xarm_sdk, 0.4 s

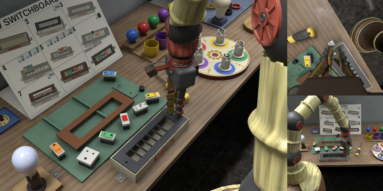R 434 -303 841, 0 0 -100, -89 46 0, 15. Camera 27 243 1533, 51 -52 -68, -72 -69 -1
arm.set_servo_cartesian([433.9, -303.1, 841.4, -179.9, 0.2, -117.3])
arm.set_gripper_position(94)

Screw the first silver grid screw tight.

arm.set_servo_cartesian([440.6, -303.4, 841.4, -179.7, 0.0, -61.0])
